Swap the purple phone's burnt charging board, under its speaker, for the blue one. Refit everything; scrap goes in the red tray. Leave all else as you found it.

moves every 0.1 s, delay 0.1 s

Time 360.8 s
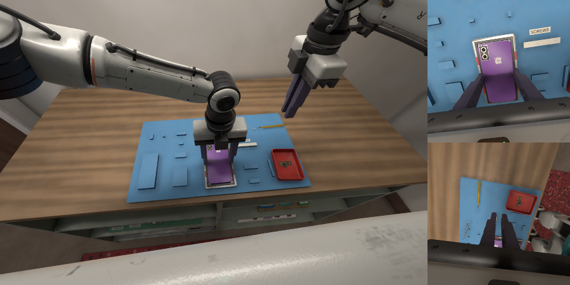C554 R553582332500600500510499401013e613530291 L504617314500600500600500509071e438521294 E492554

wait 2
L500503500
L500500500
L500499500
hold
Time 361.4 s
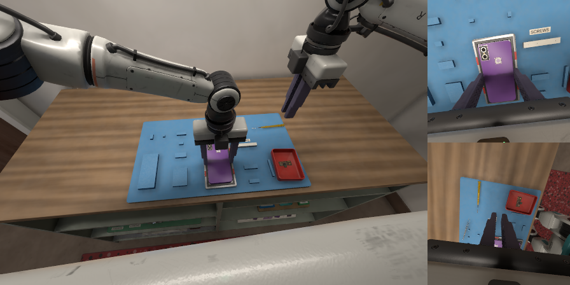C555 R553582332500600499510499401013e613530291 L504617314500600500600500509071e438521294 E492554

hold
R500500500500500500540 L500499500500501500519
R500500500500500500540
R500500500500500500540
R500500500500500500540
R500500500500500500540
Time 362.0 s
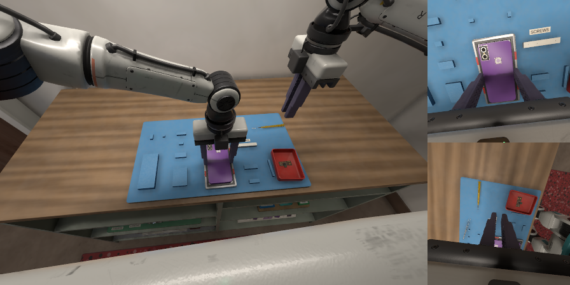C555 R553582332500600499510499401013e613530291 L504617314500600500600500509075e438521294 E492554

R500500500500500500540
R500500500500500500540
R500500500500500500540
R500500500500500500537
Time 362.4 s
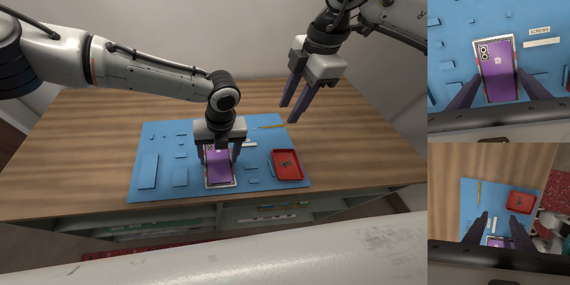C555 R553582332500600499510499401053e613530291 L504617314500600500600500509090e438521294 E492554

hold
hold
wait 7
L500496500
L500488500
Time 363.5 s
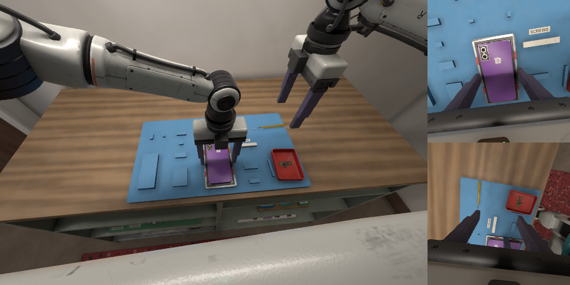C555 R553582332500600499510499401090e613530291 L504617314500600500600500509090e438520294 E492554

L497475500e495482496
L493460499
L482456497
L466461493
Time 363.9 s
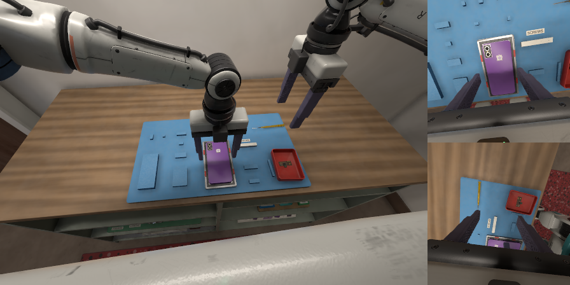C555 R553582332500600499510499401090e613530291 L503606314500600500600500509090e435514293 E492554

R499500500 L455467492
L452469491e454481479
L452471491e458483477
L454473491e459487475
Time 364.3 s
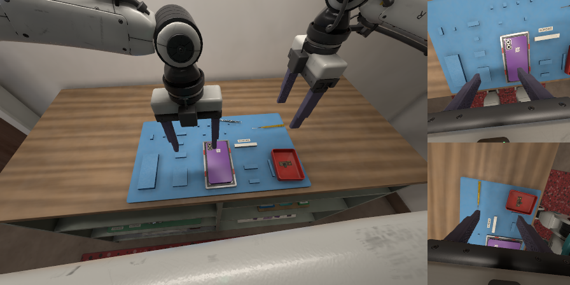C555 R553582332500600499510499401090e613530291 L485590310500600500600500508090e417505285 E492554

L461477492
L472484495
L485492498
L495497499
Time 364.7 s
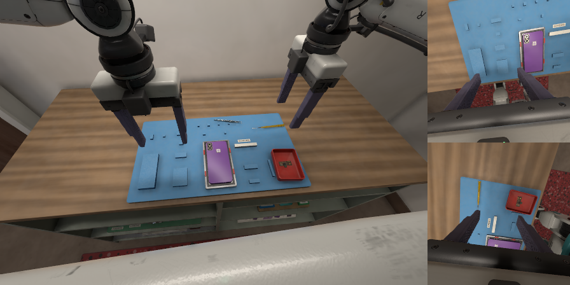C554 R553582332500600499510499401090e613530291 L469581307501600500600499508090e401501276 E492554

hold
L500500500
hold
hold
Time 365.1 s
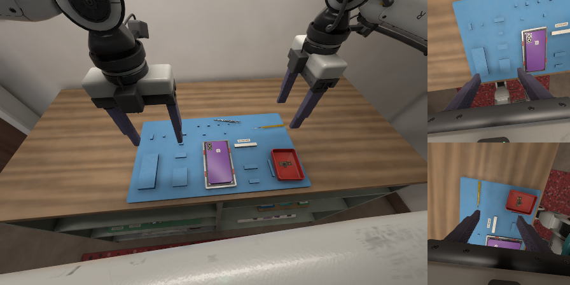C555 R553582332500600499510499401090e613530291 L467580307500600500600500509090e400501275 E492554

hold
hold
hold
hold
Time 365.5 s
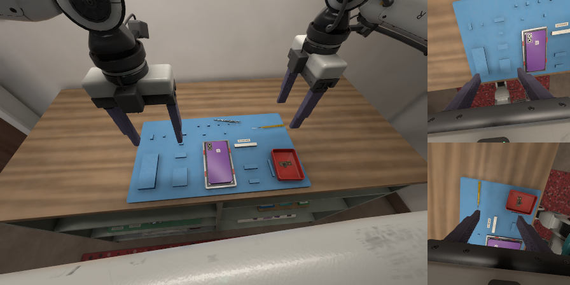C555 R553582332500600499510499401090e613530291 L467580307500600500600500509090e400501275 E492554

hold
hold
hold
hold
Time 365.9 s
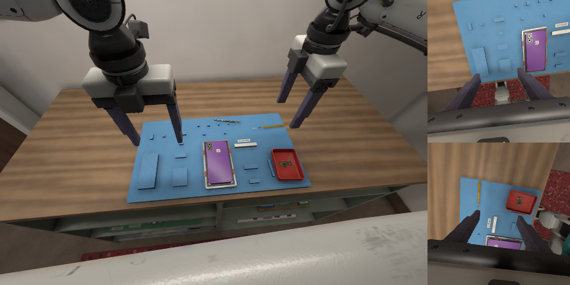C555 R553582332500600499510499401090e613530291 L467580307500600500600500509090e401501275 E492554

done
